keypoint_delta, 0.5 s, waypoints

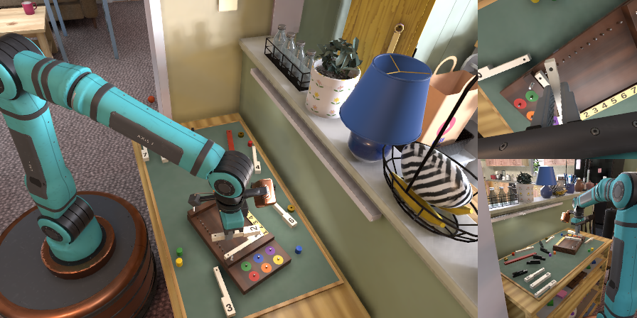R 10 755 514, 0 100 0, -24 0 97, 11. Camera 863, 4 68 73, 100 -5 0

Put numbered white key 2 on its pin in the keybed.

R511513510510499510494499493
